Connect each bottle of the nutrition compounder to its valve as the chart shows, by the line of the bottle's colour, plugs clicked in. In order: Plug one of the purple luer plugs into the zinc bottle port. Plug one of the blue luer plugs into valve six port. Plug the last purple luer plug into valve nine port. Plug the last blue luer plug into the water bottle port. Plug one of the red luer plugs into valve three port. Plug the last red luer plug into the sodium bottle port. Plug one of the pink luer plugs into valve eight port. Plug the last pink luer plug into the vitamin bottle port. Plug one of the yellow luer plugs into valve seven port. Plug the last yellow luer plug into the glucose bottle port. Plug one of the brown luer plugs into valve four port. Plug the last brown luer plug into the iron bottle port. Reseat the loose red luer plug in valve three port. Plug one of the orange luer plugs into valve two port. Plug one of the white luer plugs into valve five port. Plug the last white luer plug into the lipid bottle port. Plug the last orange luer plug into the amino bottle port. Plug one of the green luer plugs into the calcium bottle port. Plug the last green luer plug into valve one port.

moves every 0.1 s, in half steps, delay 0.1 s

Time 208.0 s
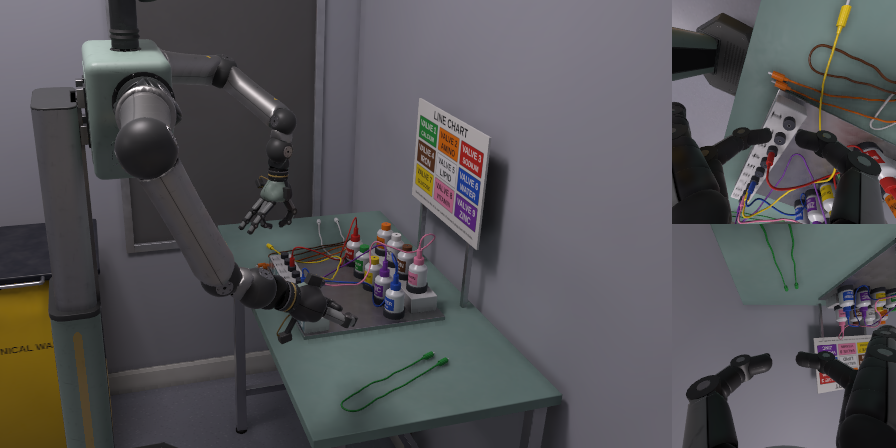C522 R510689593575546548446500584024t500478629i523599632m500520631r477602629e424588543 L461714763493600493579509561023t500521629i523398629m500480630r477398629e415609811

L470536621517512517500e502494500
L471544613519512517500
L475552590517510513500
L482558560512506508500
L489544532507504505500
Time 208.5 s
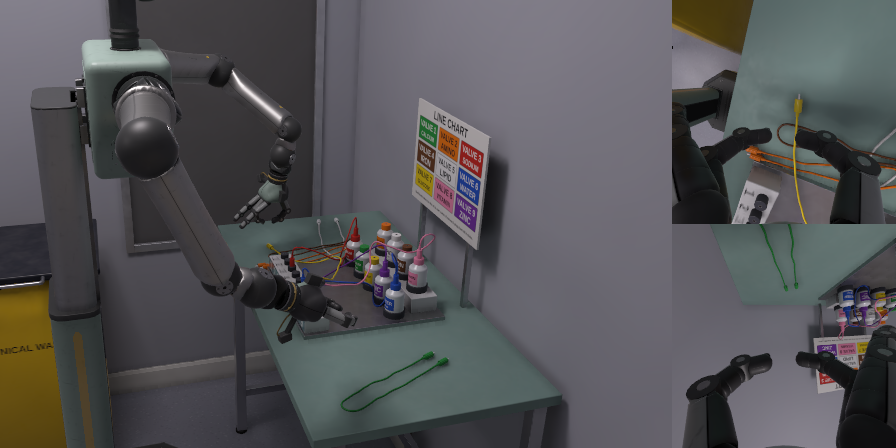C522 R510689593575546548446500584024t500478629i523599632m500520631r477602629e424588543 L454726792479597509583513554023t500521629i523398629m500480630r477398629e416612810

L494518511
hold
hold
hold
L500502500
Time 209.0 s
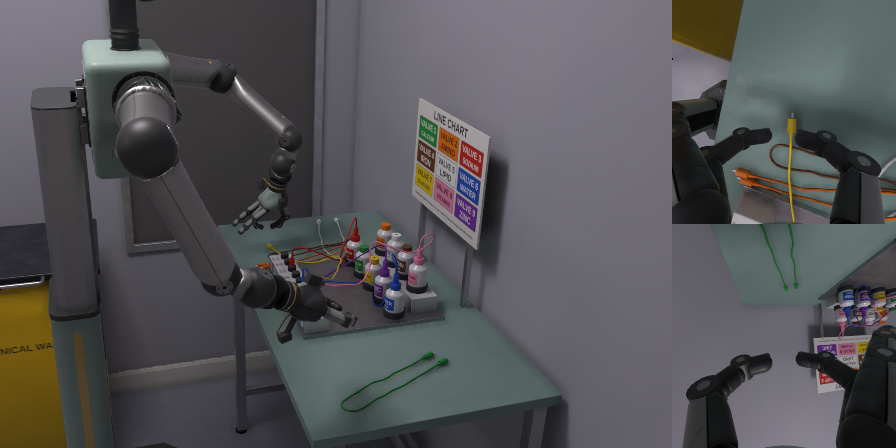C522 R510689593575546548446500584024t500478629i523599632m500520631r477602629e424588543 L453730794478597511584513553023t500521629i523398629m500480630r477398629e417614809

L505520495500498498500
L509540492500496498500
L507552495500494498500
L507554495
L502544498
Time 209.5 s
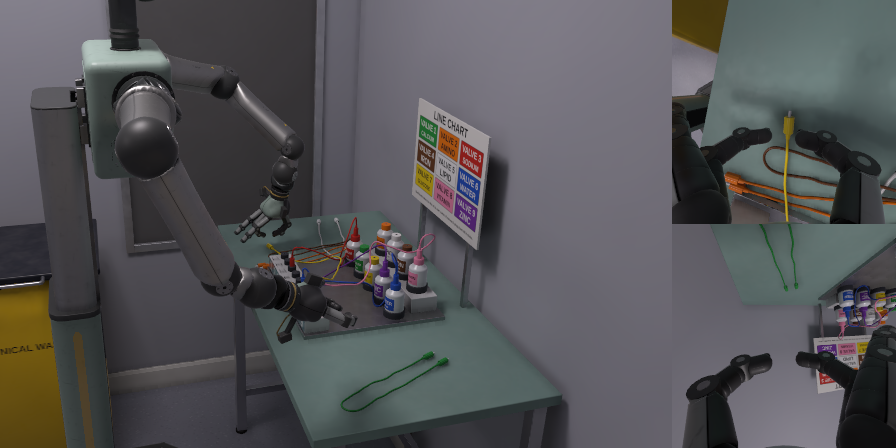C522 R510689593575546548446500584024t500478629i523599632m500520631r477602629e424588543 L455738793478597511582513555023t500521629i523398629m500480630r477398629e419619806

L498532498
L498520500
L498510502
hold
L496502501
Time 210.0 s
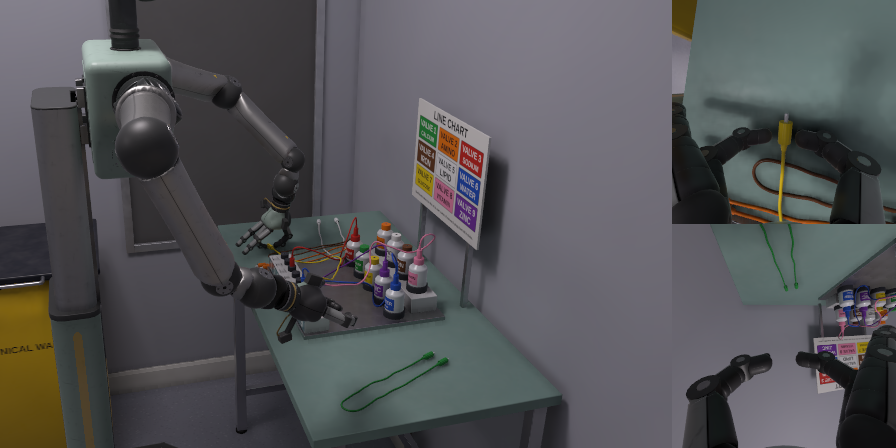C522 R510689593575546548446500584024t500478629i523599632m500520631r477602629e424588543 L456745793479597510582512556023t500521628i523398629m500480630r477398629e421624802

Lt500501501
hold
Lt500500501m500501500
L496502501t500496501m500505500
L494504503
hold
Lt500497501m500505500
Lm500505500
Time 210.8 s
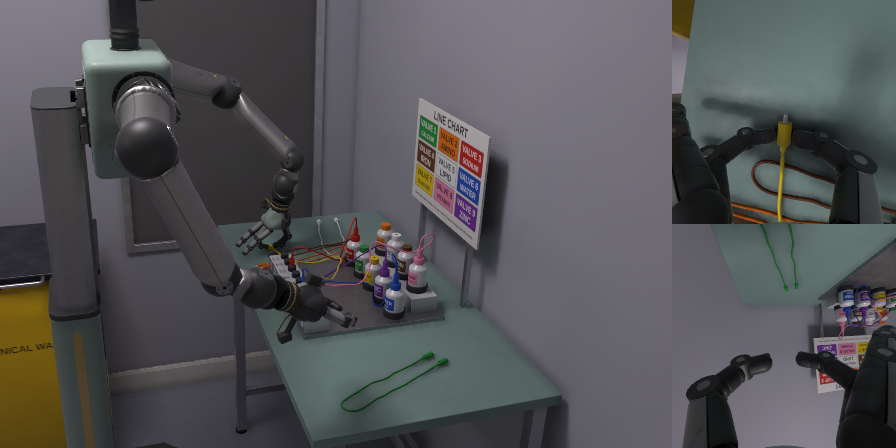C522 R510689593575546548446500584024t500478629i523599632m500520631r477602629e424588543 L456746793479597511582512556015t500517628i523398629m500484630r477398629e421624802

Lt500498501
Lt500497501m500505500
Lt500499499i500501501m500505497r500500501
L494494499t500493496i500505504m500514491r500502502
L494484499t500487491i500506505m500522483r500505505
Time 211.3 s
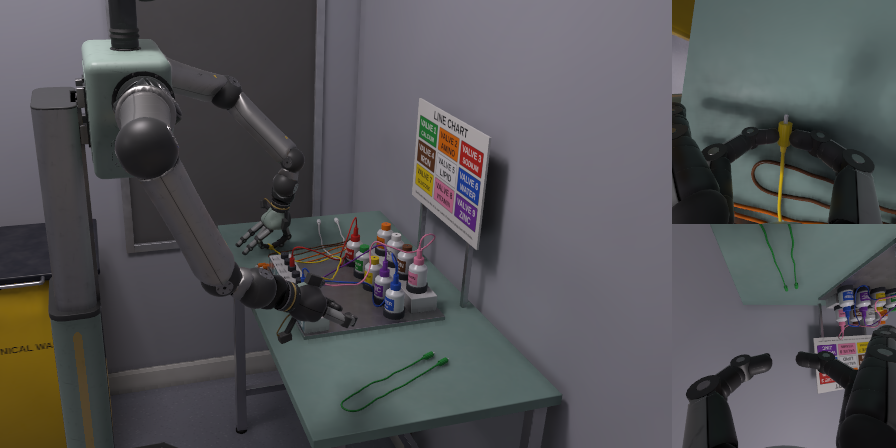C522 R510689593575546548446500584024t500478629i523599632m500520631r477602629e424588543 L456746793479597511582512556009t500515628i523398629m500488631r477397629e421624802

L498466502t500486490i500506505m500523483r500506505
L498456502t500485491i500506505m500522485r500506505
L500468500t500489494i500506505m500518490r500506505
L498488500t500493497i500507505m500512494r500506505
Li500507504r500507505
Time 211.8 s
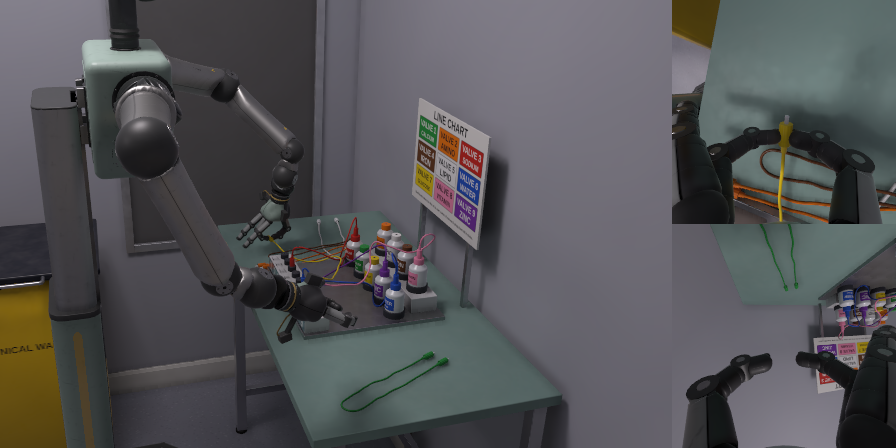C522 R510689593575546548446500584024t500478629i523599632m500520631r477602629e424588543 L455738793479597511582512556007t500514628i523407637m500490630r477405635e419620805

Lt500493496i500507504r500506504
L500492498498498500500i500507504
L505462491493496495500i500507504r500504502
L513430480486492488500i500507504r500504502e472454535
L532418462476488480500
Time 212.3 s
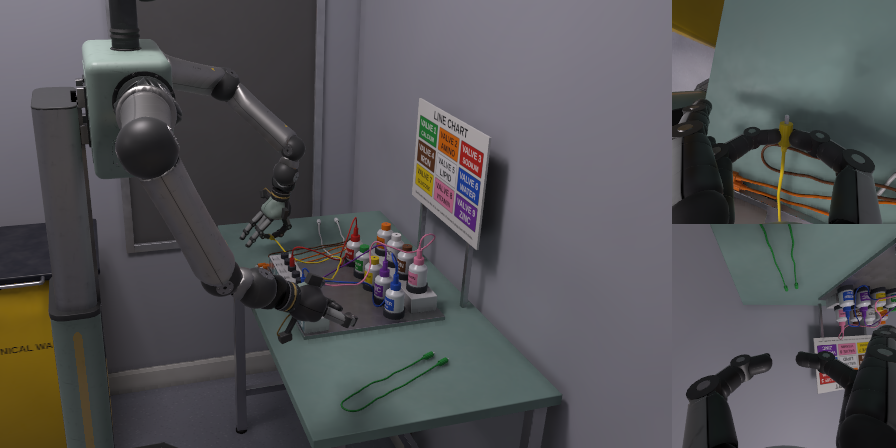C522 R510689593575546548446500584024t500478629i523599632m500520631r477602629e424588543 L456735792480598508582512557007t500514628i523416642m500490630r477412640e418618807

L553422444467484471500t500492495m500513492r500504502
L566432436466482469500t500490494m500515490r500504502
L573442432468482469500t500489493m500518489r500504502
L579450427470482469500m500517489r500504502
L579456427470484469500
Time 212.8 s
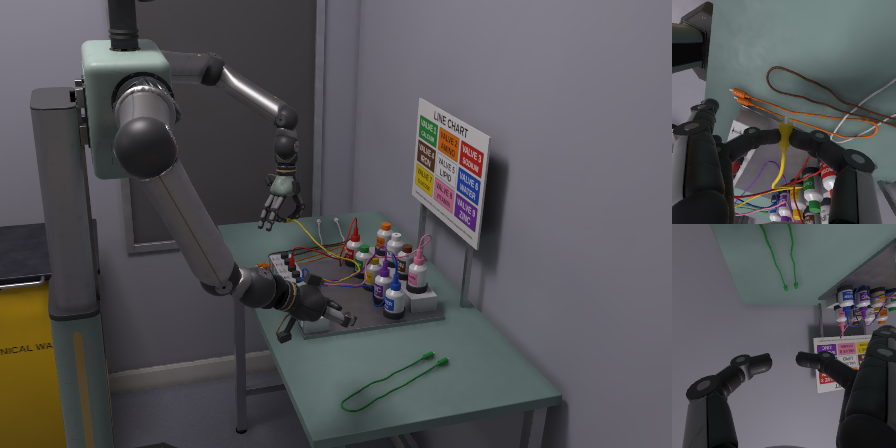C522 R510689593575546548446500584024t500478629i523599632m500520631r477602629e424588543 L474714774509597478574508566006t500514628i523421645m500490630r477418644e406611816

L581460427472484468500t500487492m500520487r500503501
L583462429474484468500t500486490m500522484e499516496
L583466427476484468500t500484489m500524482
L586470424476482466500
L587478426476482466500t500483489m500525482
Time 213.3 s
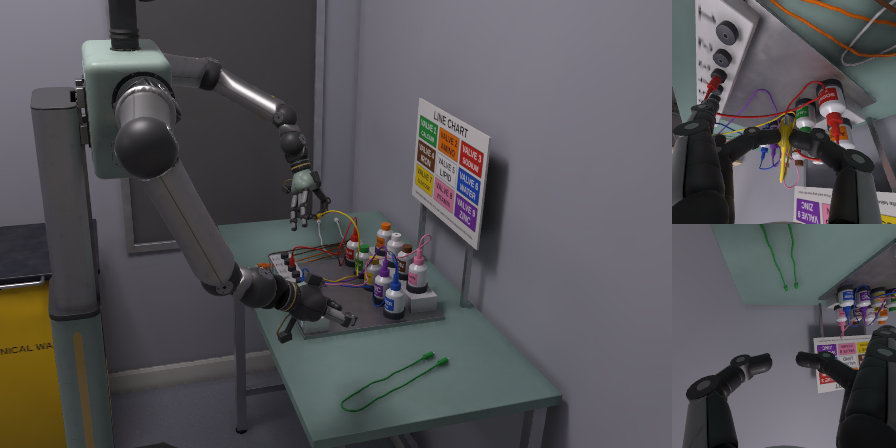C522 R510689593575546548446500584024t500478629i523599632m500520631r477602629e424588543 L496704755538584461566505575006t500514628i523421645m500490630r477422645e407614815

L589482428477482463500
L590490425477480461500
L590500425477478461500e528572448
L587518430479478459500e531584432
L579536440481478459500e530594416
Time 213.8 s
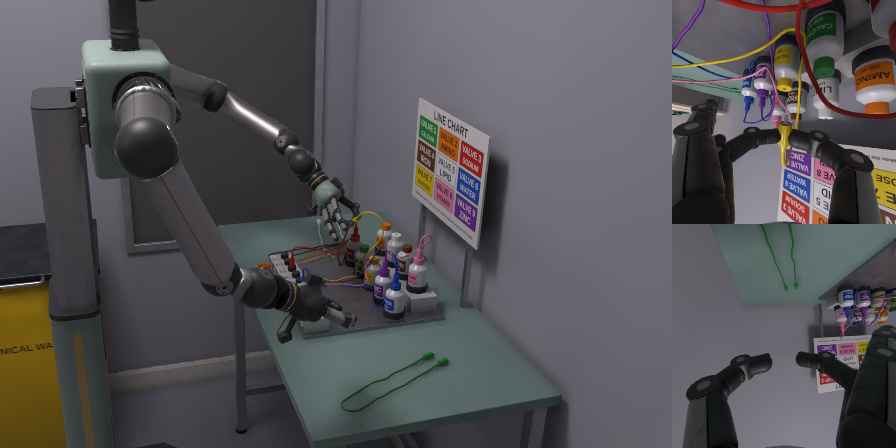C522 R510689593575546547446500584024t500478629i523599632m500520631r477602629e424588543 L522699735569557455553502585006t500513628i523421645m500490631r477422645e413630806

L554554458487486472500e524580419
L528560477496494489500
L511540492
L500516498t500485490m500524483r500501500
Lt500487491i500501500m500522485
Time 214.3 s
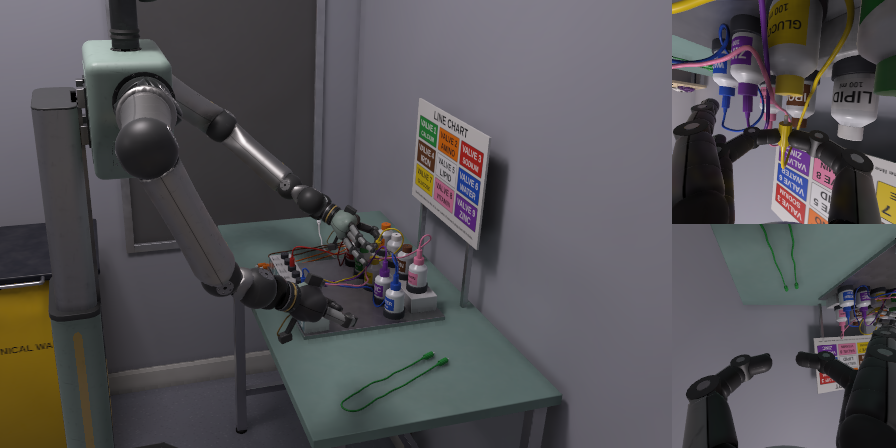C522 R510689593575546548446500584024t500478629i523599632m500520631r477602629e424588543 L536711725583538459545501590006t500513628i523421645m500490631r477422645e418646789

Lt500490494i500502501m500517490r500503501
L498500500500500498500t500493496m500513493
L498506500499500496500i500502500r500501501
L496512503499500494500i500500499r500499500
L496516503499500494500
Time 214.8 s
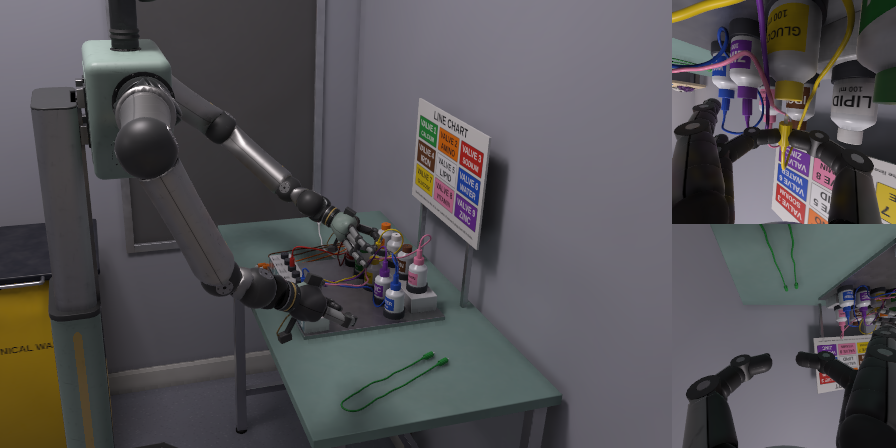C522 R510689593575546548446500584024t500478629i523599632m500520631r477602629e424588543 L536712725583537458545500590006t500514629i523423646m500490631r477425646e418647788

L496518503
L498514502
L498510500
L494508503t500491495m500515491r500499499
L490508504t500490494m500518489
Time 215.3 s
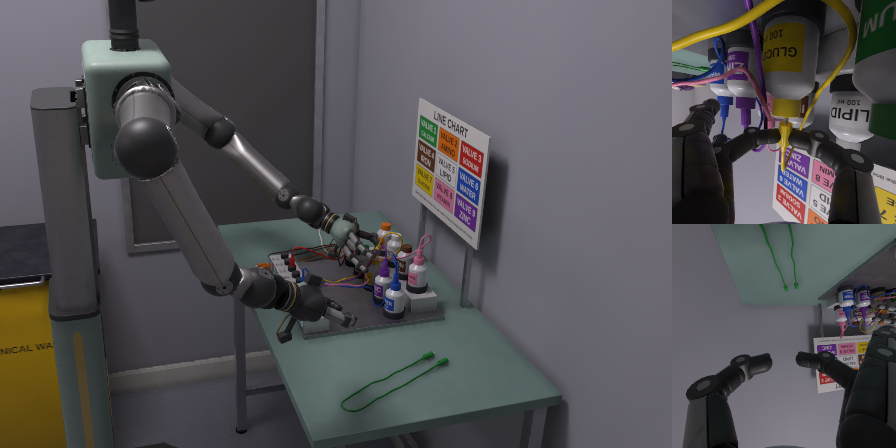C522 R510689593575546548446500584024t500478629i523599632m500520631r477602629e424588543 L536715725584534458545499590006t500514629i523422645m500490631r477424646e418650785

L490510504t500488493m500520487
L489510504t500486492m500522485r500499500
L487510506t500485490m500524482
L487510506503500504500t500483489m500526480
L487510506503500506500
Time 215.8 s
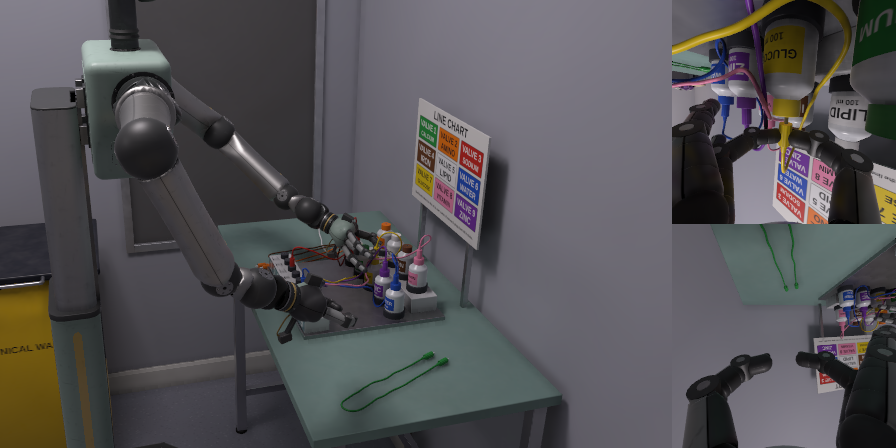C522 R510689593575546548446500584024t500478629i523599632m500520631r477602629e424588543 L535716725584534458545499589006t500513629i523422645m500490631r477422645e417650786

L489506506503500506500
Lm500527479
hold
L489506506
hold
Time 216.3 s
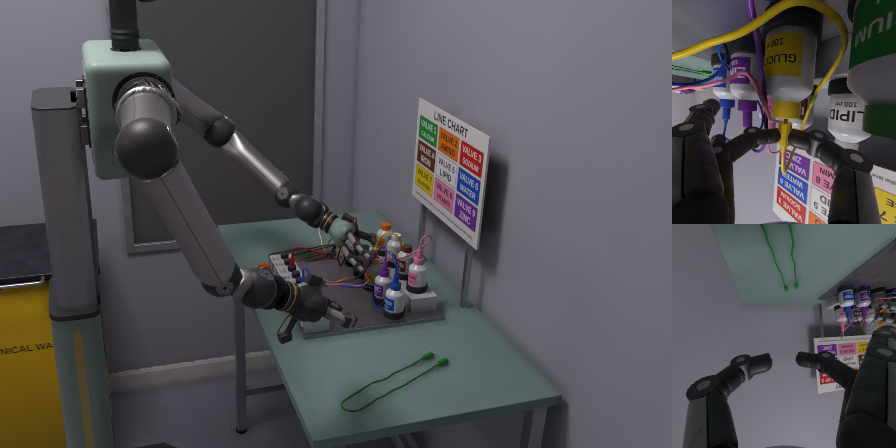C522 R510689593575546548446500584024t500478629i523599632m500520631r477602629e424588543 L535716725583536459545499589006t500513629i523422645m500490631r477422645e417649787

hold
L487508508
L485508509
L487510508
L489512506
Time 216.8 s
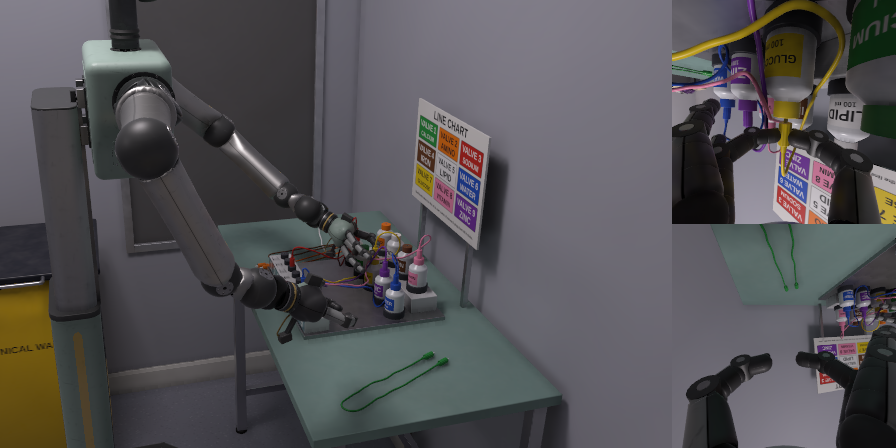C522 R510689593575546548446500584024t500478629i523599632m500520631r477602629e424588543 L534716726584536459545499589006t500513629i523422645m500489632r477422645e417649787

L489516506
L489516506
L489518506
L489520506
L489520508
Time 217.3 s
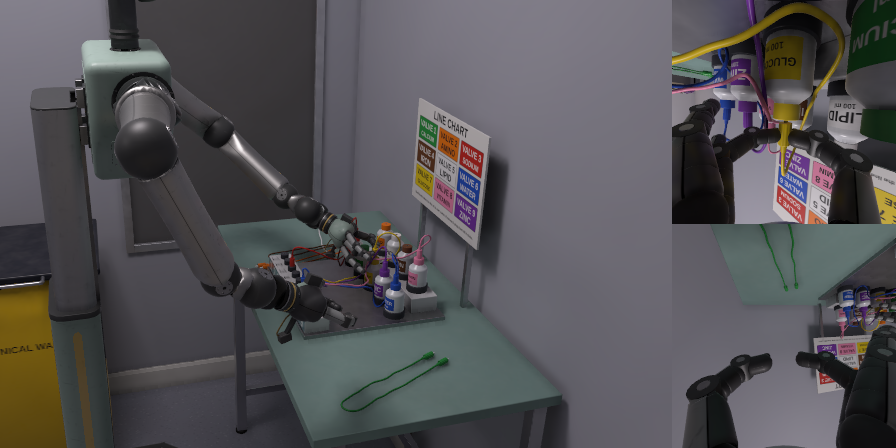C522 R510689593575546548446500584024t500478629i523599632m500520631r477602629e424588543 L535716725584536459545499589006t500513629i523422645m500489632r477422645e417650786

L489520508
L489520508
hold
L489514506
L491508506
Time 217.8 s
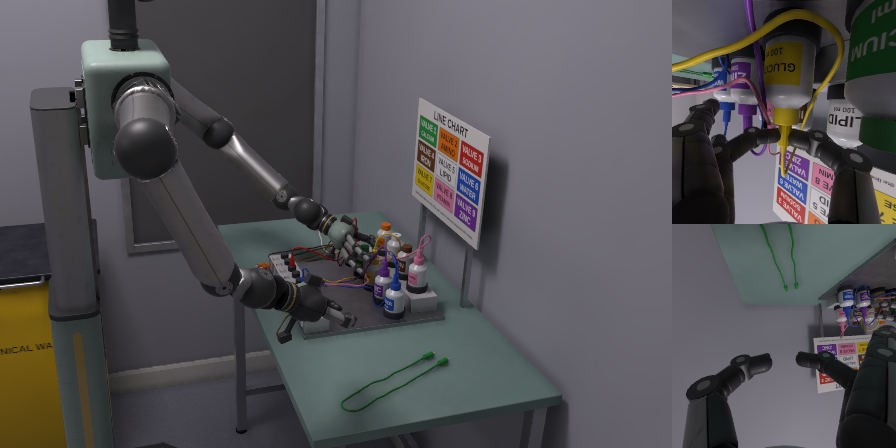C522 R510689593575546548446500584024t500478629i523599632m500520631r477602629e424588543 L534717726584536458545499589006t500513629i523422645m500489632r477422645e417650786

L491506506
hold
hold
L496498501500500500500
hold
hold
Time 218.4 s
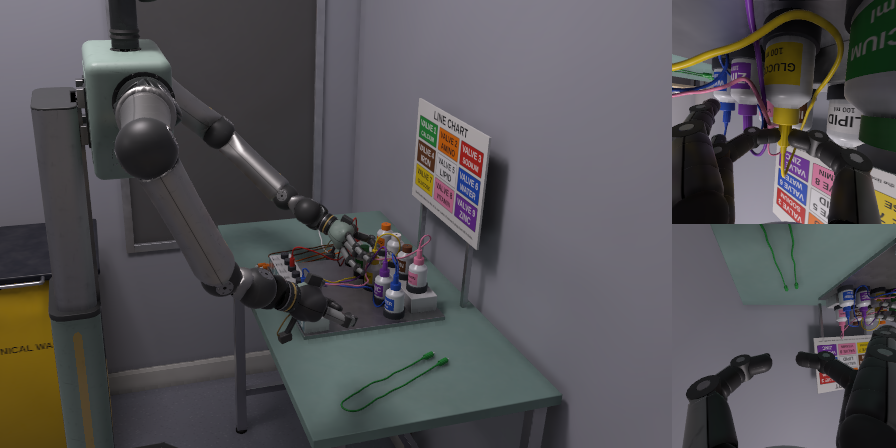C522 R510689593575546548446500584024t500478629i523599632m500520631r477602629e424588543 L534717726583536459545499589006t500513629i523422645m500489632r477422645e417650786

hold
Lt500486490m500524482
Lt500494496m500511493
Lt500501500m500501500
Lm500499500
Lt500501500
Lt500501500m500499500
